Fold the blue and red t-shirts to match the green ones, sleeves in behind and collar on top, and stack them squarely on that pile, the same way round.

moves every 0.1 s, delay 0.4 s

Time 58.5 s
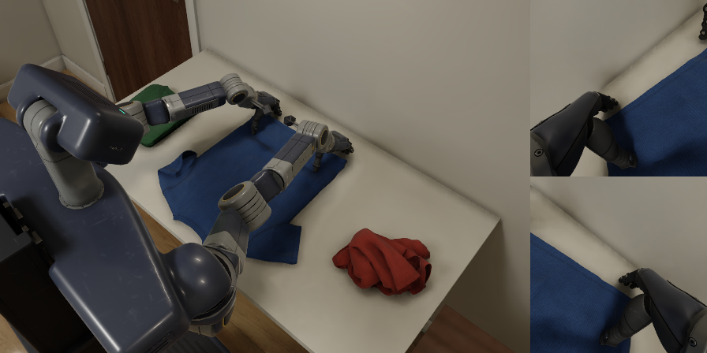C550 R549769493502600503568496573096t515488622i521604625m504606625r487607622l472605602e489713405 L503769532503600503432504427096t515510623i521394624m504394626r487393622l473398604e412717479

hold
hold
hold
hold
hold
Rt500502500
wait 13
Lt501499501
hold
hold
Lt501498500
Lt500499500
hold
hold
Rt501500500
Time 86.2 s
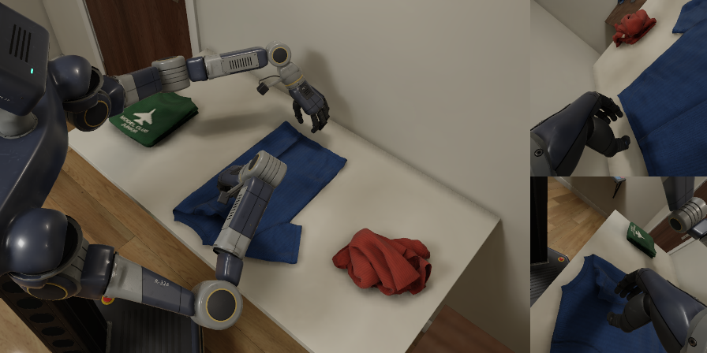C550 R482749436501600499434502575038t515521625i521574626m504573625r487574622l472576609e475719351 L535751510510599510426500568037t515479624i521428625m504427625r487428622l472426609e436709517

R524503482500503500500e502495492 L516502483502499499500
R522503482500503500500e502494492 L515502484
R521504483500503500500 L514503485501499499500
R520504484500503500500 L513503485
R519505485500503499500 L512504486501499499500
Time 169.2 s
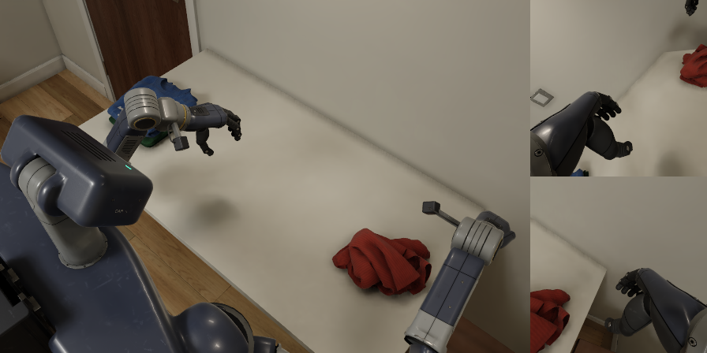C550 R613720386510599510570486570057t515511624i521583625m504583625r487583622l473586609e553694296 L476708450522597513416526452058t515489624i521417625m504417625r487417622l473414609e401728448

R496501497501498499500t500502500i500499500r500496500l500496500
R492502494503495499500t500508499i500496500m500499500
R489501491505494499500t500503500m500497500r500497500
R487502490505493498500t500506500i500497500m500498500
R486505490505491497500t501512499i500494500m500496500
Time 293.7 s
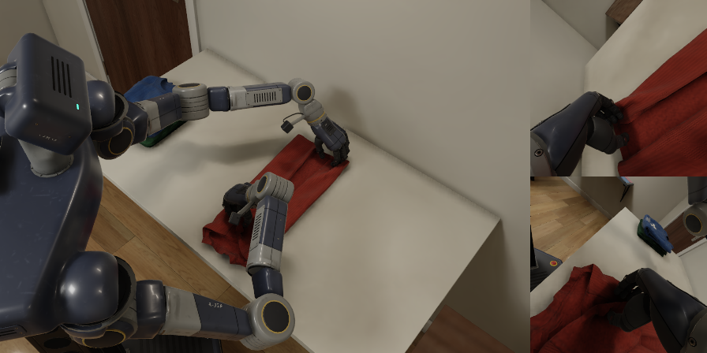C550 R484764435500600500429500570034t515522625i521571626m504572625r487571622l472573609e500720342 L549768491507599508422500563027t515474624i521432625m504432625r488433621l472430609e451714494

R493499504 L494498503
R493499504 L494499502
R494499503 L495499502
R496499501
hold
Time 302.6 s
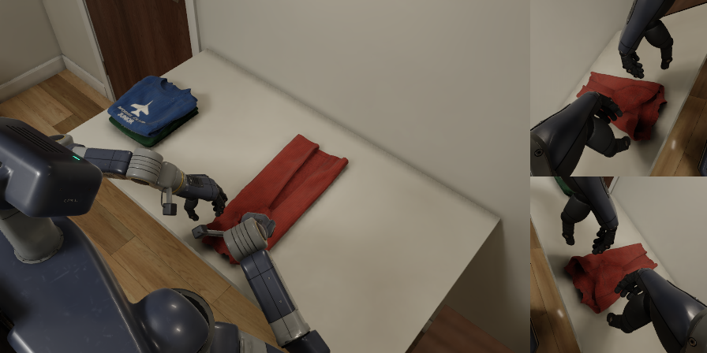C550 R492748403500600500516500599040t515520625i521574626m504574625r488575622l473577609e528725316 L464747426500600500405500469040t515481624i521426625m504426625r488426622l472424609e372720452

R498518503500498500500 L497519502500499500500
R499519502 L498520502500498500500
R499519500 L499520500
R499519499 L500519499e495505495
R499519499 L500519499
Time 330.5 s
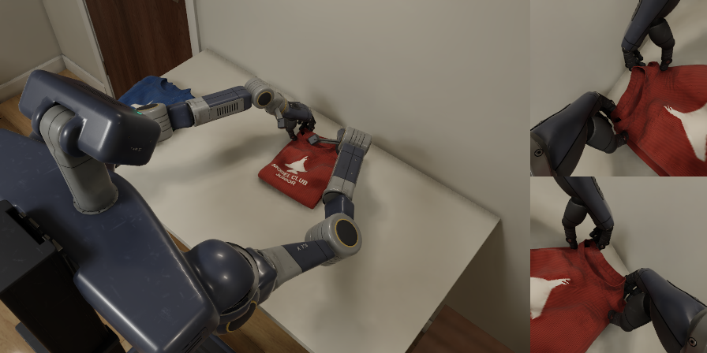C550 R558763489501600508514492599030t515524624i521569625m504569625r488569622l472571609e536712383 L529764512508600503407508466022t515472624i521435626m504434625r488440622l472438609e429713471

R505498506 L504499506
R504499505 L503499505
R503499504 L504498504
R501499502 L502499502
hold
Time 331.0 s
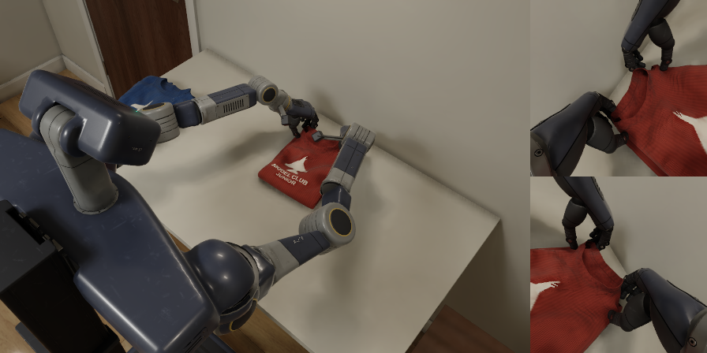C550 R561763492501600508514492599030t515524624i521569625m504569625r488569622l472571609e533709388 L532764515508600503407508465022t515472624i521436625m504434625r488440622l472438609e434711470

L499499499
hold
hold
hold
hold
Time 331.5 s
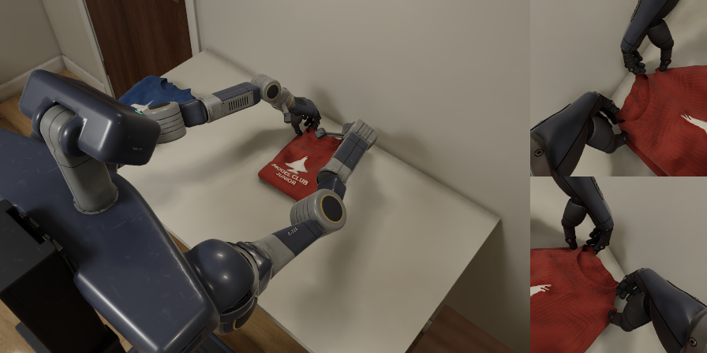C550 R562763495501600508514492599030t515524624i521569625m504569625r488569622l472571609e528705394 L534764517508600503406508466022t515472624i521436625m504434625r488440622l472438609e438709468

R498499496 L498498498
hold
L498499498
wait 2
R498492498 L499493498
R499485498 L499486498
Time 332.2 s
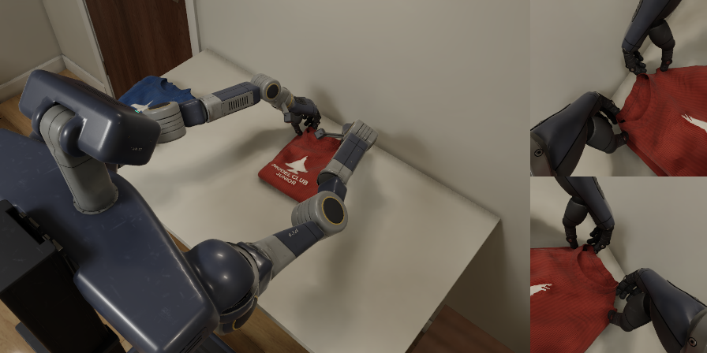C550 R562764494501600508514492599030t515524624i521569625m504569625r488569622l472571609e529706393 L534764517508600503406509466022t515472624i521436625m504434625r488440622l472438609e438709468

R499480498501500500500 L499479499e500489504
R498477497 L499477499501500499500e497489506
R497476495503501500500e514497488 L497477496501499497500t500504500i500496500m500497500r500491500l500491500
R496478493505501499500 L494477494501498495500
R493480489506501499500 L492478491502498495500t500503500i500496500r500492500
R490481487506502500500 L490480489502499495500
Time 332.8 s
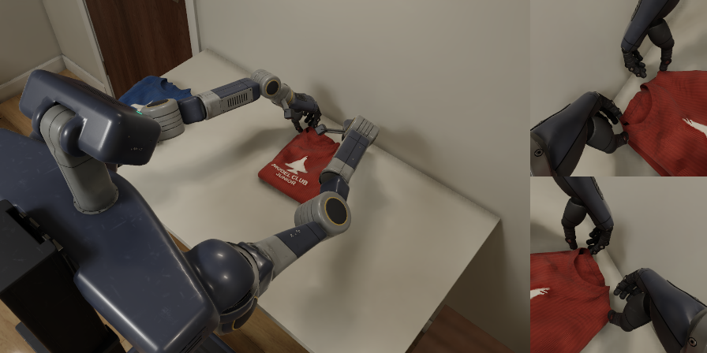C550 R562759494501600509514491599030t515524624i521569625m504569625r488569622l472571609e531705392 L534759517508600503407509465022t515472624i521436625m504434625r488440622l472438609e437707470

R490484487505502500500 L490483488502499495500
R491488489503501500500 L491488490501499496500
R495493493501500500500 L495493494
L498497498500500500500
L500499499
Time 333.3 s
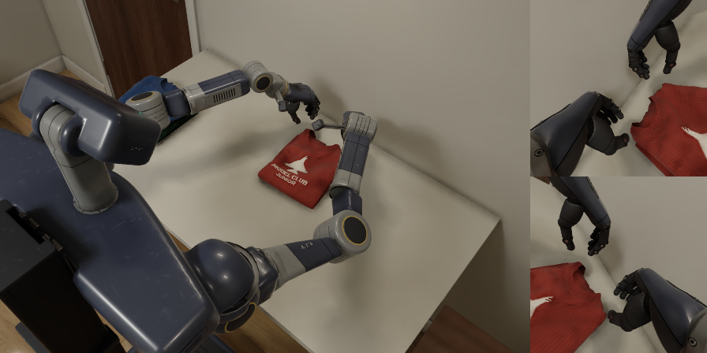C550 R560747491503598517516482597030t515524624i521569625m504569625r488569622l472571609e540707380 L531747514516599506408517464029t515475624i521431625m504432625r487431622l472429609e425706475

hold
hold
hold
R499499500
R500499501 L500499500
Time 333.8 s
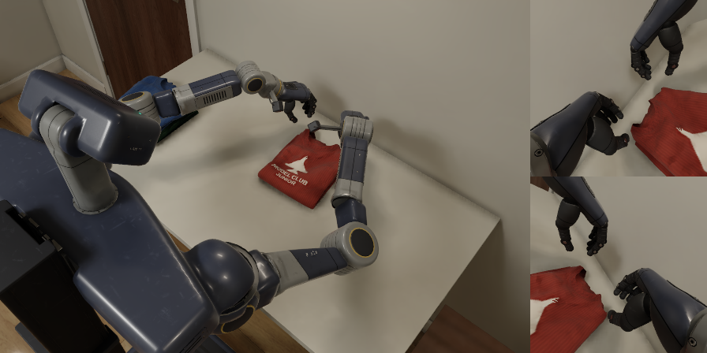C550 R558744488503598520517480597030t515524624i521569625m504569625r488569622l472571609e542708376 L529743511519598508409521463029t515475624i521431625m504432625r487431622l472429609e421708476

hold
hold
hold
R495499493502501499500t500491500i500509500m500508500r500509500l500509500 L495499492501499499500t500508500i500492500m500491500r500491500l500492500
R490500487504501499500t500490500i500511500m500510500r500510500l500510500 L491500485502498497500t500510500i500490500m500489500r500489500l501492500
R486500483505501499500i500509500 L488500481503497496500l501493500
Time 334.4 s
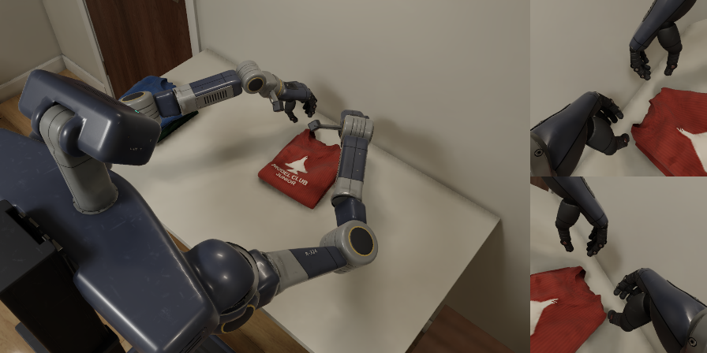C550 R558744489503598520517480597030t515524624i521569625m504569625r488569622l472571609e542708376 L529743512519598508409521463029t515475624i521431625m504432625r487431622l472429609e421707476

R484500480505502499500e506514476 L486500477503497495500i500496500l500495500e479512499
R482501477506503499500e504516473 L485501474503497494500r500499500
R480501476507503499500 L484502472503497494500
R480502476507502498500 L484502472503496494500
R481503476507502498500 L484502473503496494500
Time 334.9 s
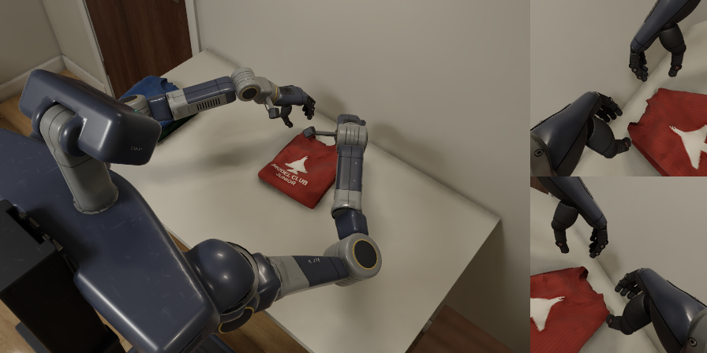C550 R554744485505597525517475595048t515516624i521578625m504578625r488579622l472581610e544712369 L526743507523597511411525461047t515484624i521422626m504422625r487421622l473421609e415711476

R482502477507502499500 L484502474503496494500
R482502478507503499500 L484502475504496493500
R483503478507503498500e483526477 L484503476504496493500e485528478
R483504479507502498500 L485504477503496494500
R484504480507502498500 L486505479503497494500
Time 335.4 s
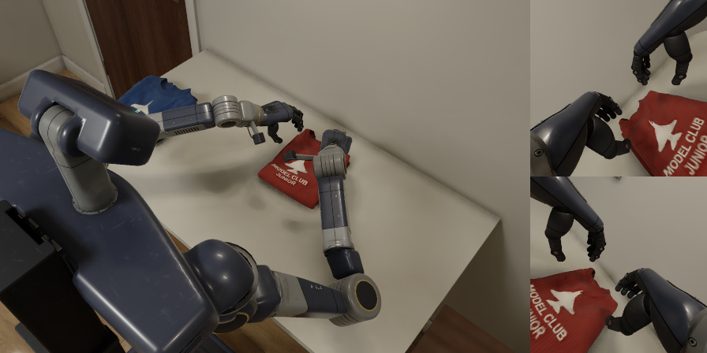C550 R544744473510592537521462590050t515515624i521579625m504579625r488579622l472581610e543725354 L518744493533593519418538457050t515485624i521421626m504421625r487420622l472418609e402724471

R485506480506503499500 L486506480504497494500
R486511481505503499500 L486511481504497495500
R487517482505502498500 L487516482503497496500e487523461
R488519485505502498500 L489519484503497497500e488519461
R490519487504502499500 L490519487502498497500
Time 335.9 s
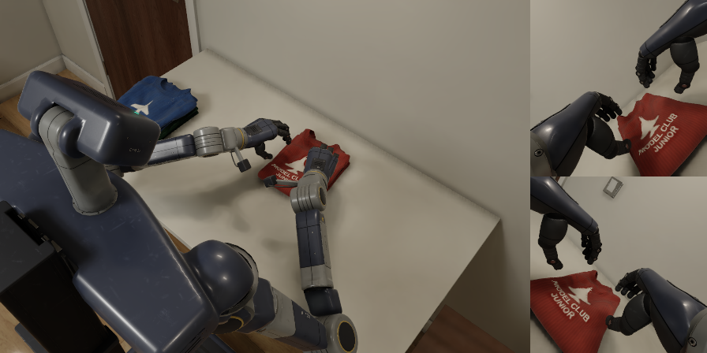C550 R535746461515586549524448582050t515515624i521579625m504579625r488579622l472581610e531741340 L510746480543586527427551454050t515485624i521421626m504421625r487420622l472418609e393740457

R492517490503501499500 L492517490502499497500
R494514492502501499500 L494514492502499498500
L497508495
R499502498
hold
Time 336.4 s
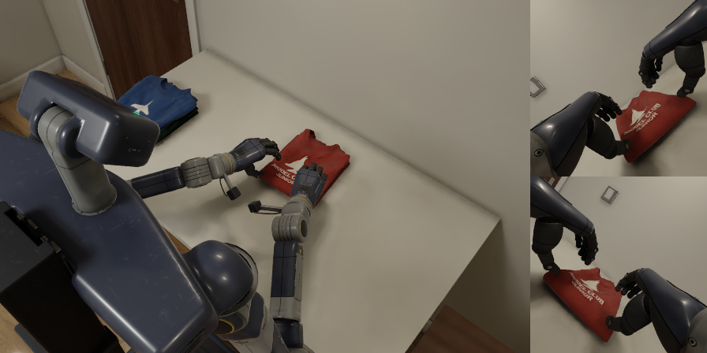C550 R529754453520580557526440576050t515515624i521579625m504579625r488579622l472581610e509753329 L504754472549580535435560453050t515485624i521421626m504421625r487420622l472418609e386752435

hold
R500503499 L499503500
R500507500 L499507500
R500510501 L500510500
R500511501 L501511501
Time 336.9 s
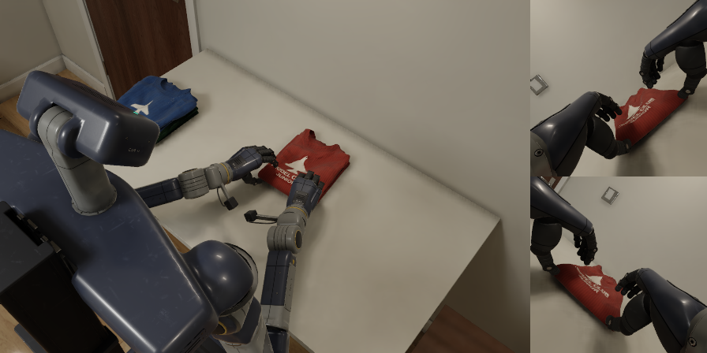C550 R527758451521579558526438574050t515515624i521579625m504579625r488579622l472581610e502755327 L502758470550579536436562454050t515485624i521421626m504421625r487420622l472418609e384754428

R501509501 L501509502
R502506502 L501506503
R503503504 L503503504
R504502505 L504502505
R506500507 L505501507
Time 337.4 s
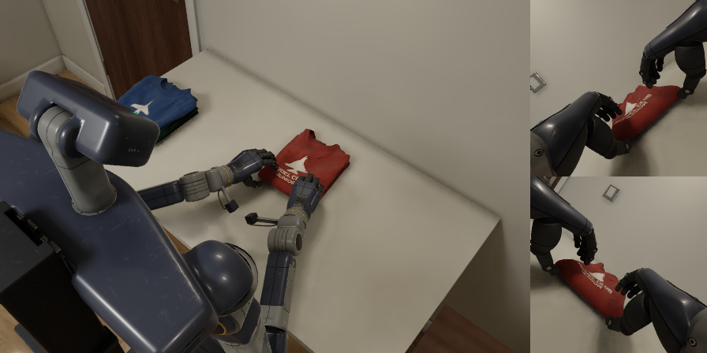C550 R528762452521579558526438574050t515515624i521579625m504579625r488579622l472581610e501756327 L503762470550579536436562454050t515485624i521421626m504421625r487420622l472418609e384755426

R506500508 L506499508
R505500508 L506499508
R505499506 L504499506
R503499503 L502499503
L500499501
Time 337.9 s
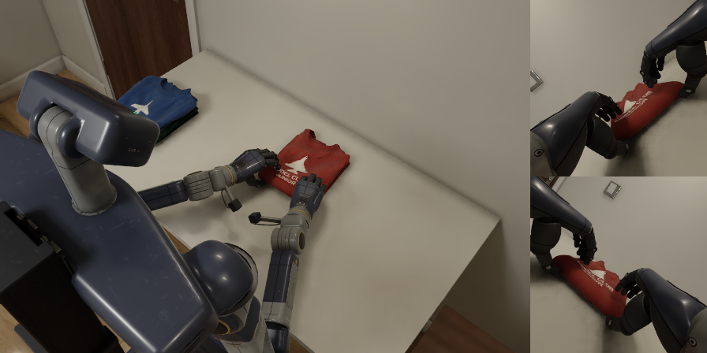C550 R530764454521579558526439574050t515515624i521579625m504579625r488579622l472581610e503755329 L505764473550579536436562454050t515485624i521421626m504421625r487420622l472418609e387755427

R499499499
hold
Rt500505500i500496500m500496500r500496500l500497500 Lt500495500i500504500m500504500r500504500l500505500
Rt500506500i500495500m500495500r500495500l500496500 Li500505500m500505500r500505500l500506500
Ri500495500m500495500r500495500 L499500499t500495500i500505500r500505500l500506500
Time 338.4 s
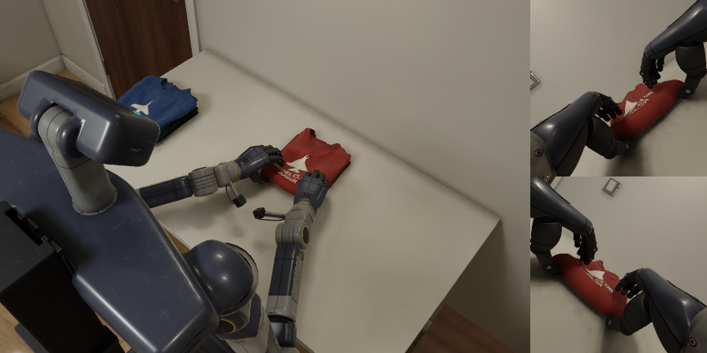C550 R532765457521579558527439574050t515515624i521579625m504579625r488579622l472581610e506755332 L507764476550579536436562454050t515485624i521421626m504421625r487420622l472418609e389754430

R499500499t500504500i500495500m500495500r500495500l500496500 Lt500496500i500506500m500505500r500505500l500506500
Rt500504500i500495500m500495500r500495500l500496500 Lt500496500i500506500m500505500r500505500l500506500
Ri500495500m500495500r500495500l500496500 Li500506500r500506500l500506500
Rt500504500i500495500m500495500r500495500l500496500 Lt500496500i500506500m500505500r500506500l500505500
Rt500504500i500495500m500495500r500495500l501495500 Lt500496500i500506500m500504500r500506500l500505500
Rt500504500i500495500m500495500r500495500l501495500 Lt500496500i500506500m500504500r500506500l500505500
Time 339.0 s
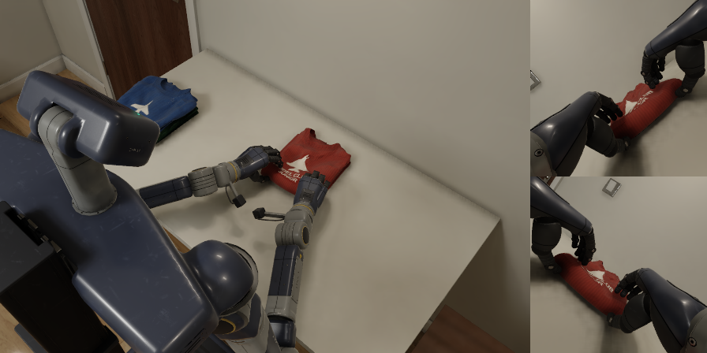C550 R532765457521579558527439574039t515520624i521574625m504574625r488574622l472577609e506755332 L507764476550579536436562454039t515480624i521427626m504426625r487426622l472425609e389755430

Rt500504500i500495500m500495500r500495500l500495500 Lt500496500i500506500m500505500r500506500l500505500
Rt500505500i500495500m500495500r500495500l500495500 Lt500496500i500506500r500506500l500505500
Rt500505500i500495500m500495500r500495500l500495500 Lt500495500i500506500m500505500r500506500l500505500
Rt500505500i500494500m500495500r500495500l500494500 Lt500495500i500507500m500505500r500506500l500505500
Rt500505500i500494500m500495500r500495500l500494500 Lt500495500i500507499m500505500r500506500l501505500
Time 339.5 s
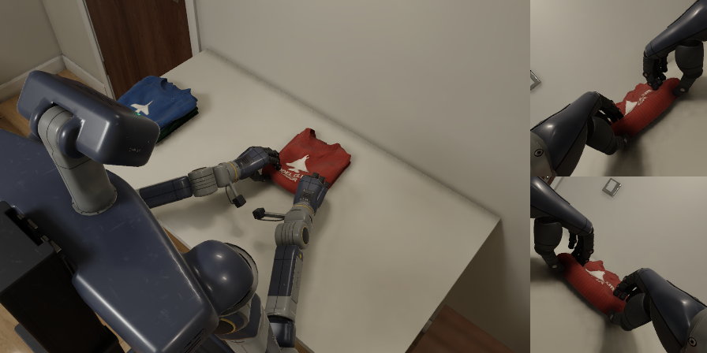C550 R532765457521579558527439574025t515525624i521566625m504566625r488566622l473570610e506755332 L507764476550579536436562454025t515475624i521436626m504433625r487435622l472434609e389755430

Rt500506500i500494500m500495500r500495500l500494500 Lt500495500i500507499m500505500r500506500l501505500
Rt499506500i500493500m500494500r500494500l500494500 Lt500494500i500507499m500505500r500506500l500505500
Rt499507499i500493499m500494499r500494500l500494500 Lt500493500m500505500r500506499l500505500
Rt499507499i500492498m500494499r500494500l500494500 Lt500492499i500507498m500505500r500506499l500505500
Rt500508499i500493498m500494499r500494499l500494500 Lt500496499m500506500l500505500
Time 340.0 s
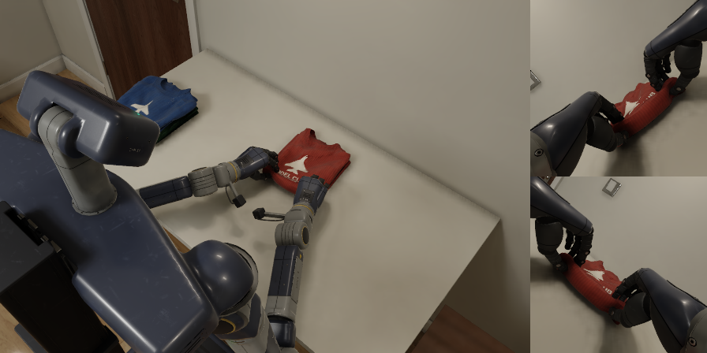C550 R532765457521579558526439574013t516531625i521558626m504559626r488558622l472561610e506755332 L507764476550579536436562454012t515470625i521445626m504440625r487444622l472442609e389755430

Rt500504499m500494499l500495499 Li499504499m500506500
Rt500506498i499497499m500495499 Lm500507499
Rt501520494i498490496m501494497 Lt500485497i499507498m500503498
Rt503533487i497484493m501492495r500499500 Lt502471491i498513495m501506496
Rt504542480i497478490m501489494 Lt504460483i498520491m501509494
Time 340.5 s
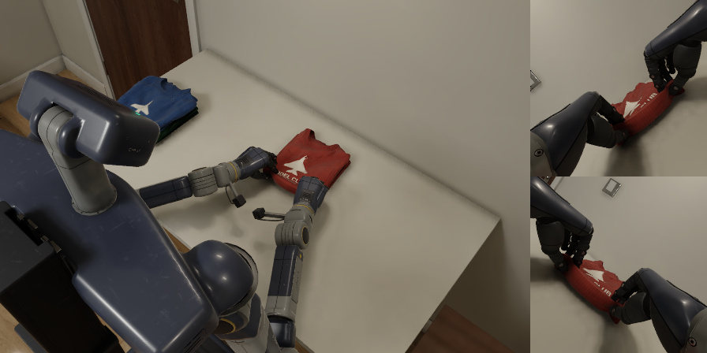C550 R532765457521579558526439574004t515534626i522552626m504553626r487550622l472552610e506755332 L507764476550579536436562454006t515468626i522448626m504446626r487452622l472449609e389755430

Rt504540480m501488493 Lt505459480i497523489m501512493
Ri492481491
R500500499t505540480i495480490 L500500500t505460480
Rt505540480i496479490 L500501499
R500501500 L499501499m504511494
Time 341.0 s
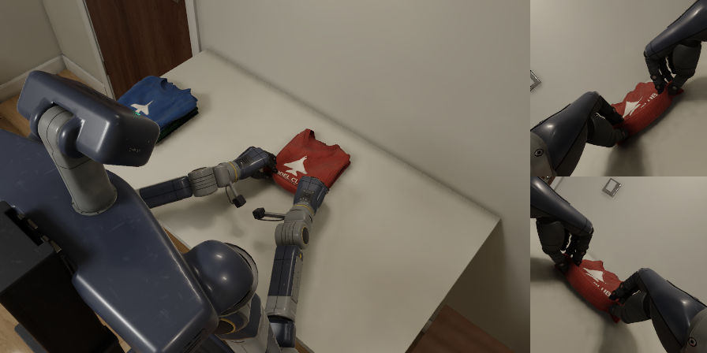C550 R532765457521579558526439574001t516535626i527550626m503552626r487548622l472549609e506755332 L507764476550579536436562454003t515466626i520448626m504448626r487453621l472451609e389755430

hold
R499500499t505540480m502487493
R499500499
L500501499
R500501499
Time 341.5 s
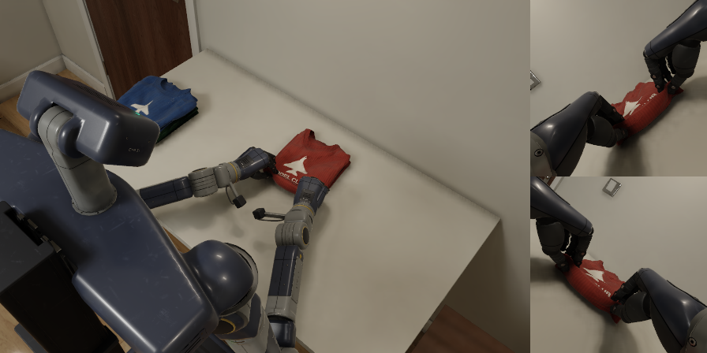C550 R532765457521579558526438574001t515536625i522551626m503552626r487548622l472549609e506755332 L507765476550579536436562454002t515466625i522448626m502448626r487453621l472451609e389755429

hold
L499501500
R499500499
R499501499
hold
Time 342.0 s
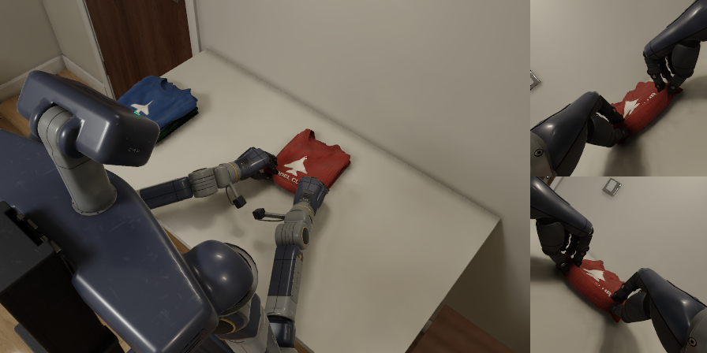C550 R532765457521579558526438574001t515536625i522551626m507552626r487548622l472549609e505755332 L507765476550579536436562454003t516465625i522448626m505448626r487453621l472451609e389755429

L499501499
R500501500
hold
L500501500
hold
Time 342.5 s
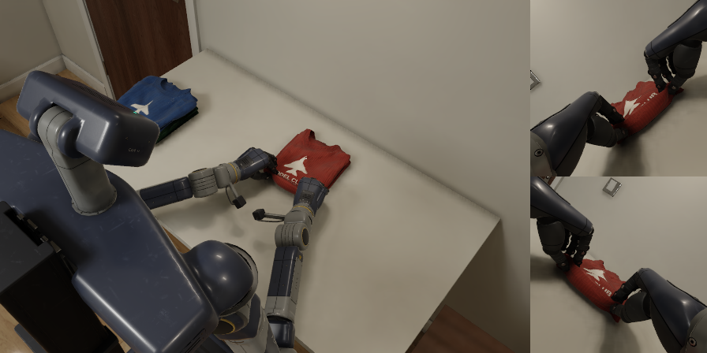C550 R532766457521579558526438574001t515536625i522551626m507552626r487548622l472549609e505755332 L507765476550579536436562454003t516465625i522448626m505448626r487453621l472451609e389755429

hold
L499500499
hold
hold
R500496500 L500496500
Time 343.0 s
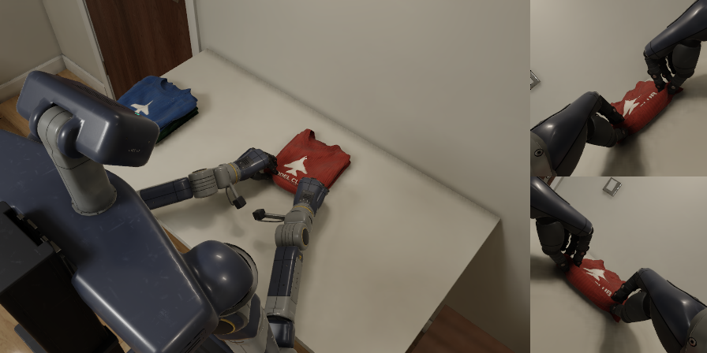C550 R532766457521579558526438574001t515536625i522551626m507552626r487548622l472549609e505755332 L507766476550579536436562454003t516465625i522448626m505448626r487453621l472451609e389755429

R500492500 L501492501
R501489501 L501488502
R501486502 L500486502
R501485501 L501485501
R500485501 L501485501
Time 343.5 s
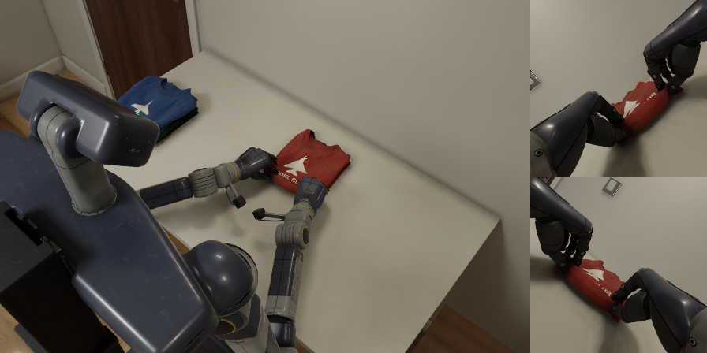C550 R532765457521579558526439574001t515536625i522551626m507552626r487548622l472549609e506755332 L507765476550579536436562454003t516465625i522448626m505448626r487453621l472451609e389755429

R501487501e511496503 L501487501
R500490501e510496503 L500490501
R500494500e505498502 L500494500
Re502499501
hold
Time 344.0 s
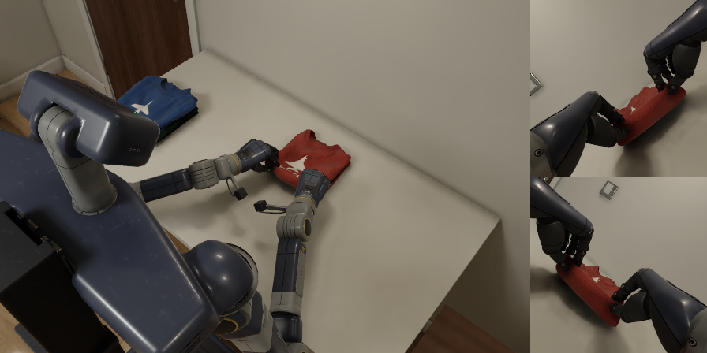C550 R533758459521579558527439574001t515536625i522551626m507552626r487548622l472549609e510753333 L508758477550579536436562454003t516465625i522448626m505448626r487453621l472451609e390753435

hold
L499500499
hold
R500501499
hold
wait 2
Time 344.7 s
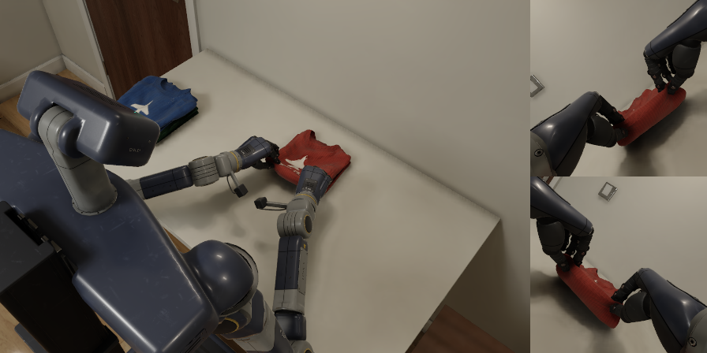C550 R533756459521579558526438574001t515536625i522551626m507552626r487548622l472549609e512752334 L508756478550579536436562454003t516465625i522448626m505448626r487453621l472451609e390752437

hold
R501494501 L500494501
R502489502 L501489503
R502485503 L502486504
R503483504 L503483504
R503481505 L503481505
R504479506i496478489 L504479505
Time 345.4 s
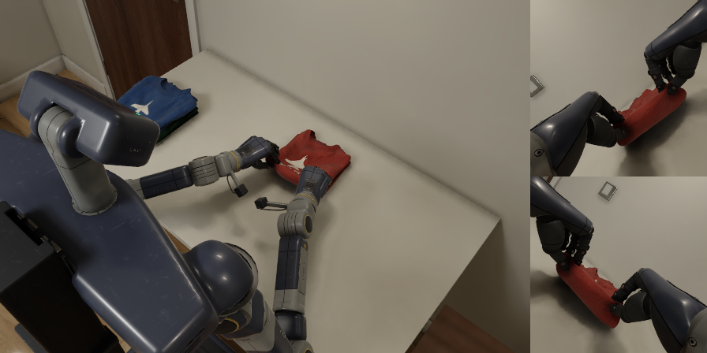C550 R534755459521579558527439574001t516536625i522551626m507552626r487548622l472549609e513752334 L508755478550579536436562454003t516465625i522448626m505448626r487453621l472451609e390752438

R505476507 L505476507e508486524
R506474507 L505474508e509484525
R506474508 L506474508e510483523
R506474508 L506474508e511483522
R506475508 L506475509e511483520
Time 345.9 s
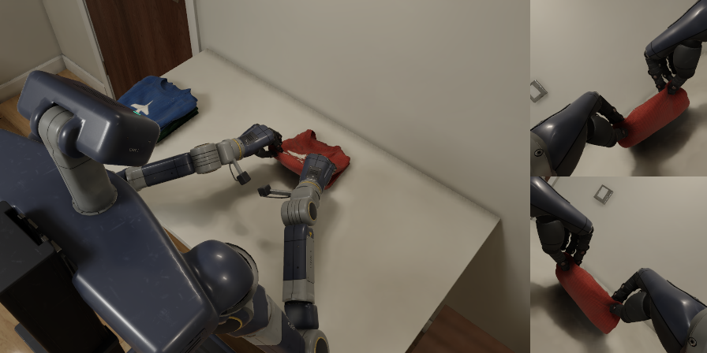C550 R536746462521579558527439574001t516536625i522551626m507552626r487548622l472549609e521748339 L510746481550579536436561454003t516465625i522448626m505448626r487453621l472451609e393747447

R507475509 L507475509e511482519
R507474509 L506474509e511481518
R506474508 L506474509e511481517
R506474508 L506474508e511481515
R506474508 L505474508e511481514
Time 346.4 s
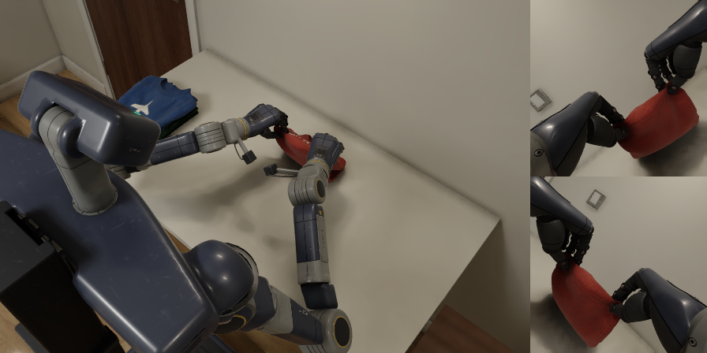C550 R539732467521579558527439574001t516536625i523552626m507552626r487548622l472549609e532740346 L514732486550579536436561454003t516465625i522448626m505448626r487453621l472451609e399738459

R505473508 L505474508e510481513
R505473507 L506473508e511480512
R505473507 L505472507e511480511
R505473506 L504473505e508480511
R504473504 L503473504
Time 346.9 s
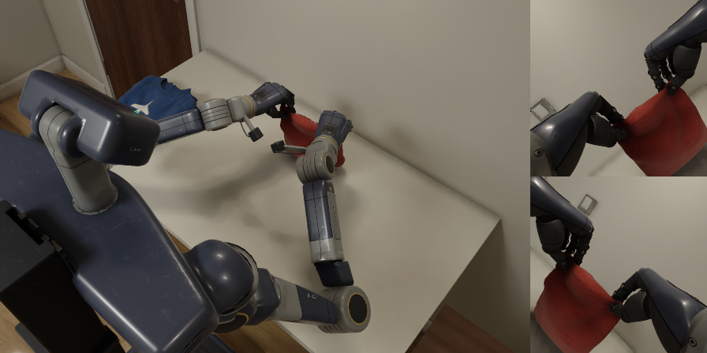C550 R544718472521579558527439574001t516536625i523552626m507552626r487548622l472549609e540729354 L518718491550579536436561454003t516465625i522448626m505448626r487453621l472451609e405728468

R502473503 L502473503
R501474502e506481509 L501474502
R500476500e506482506 L500477501
R500479499e504485506 L500479500
R500482500e503487506 L500481500
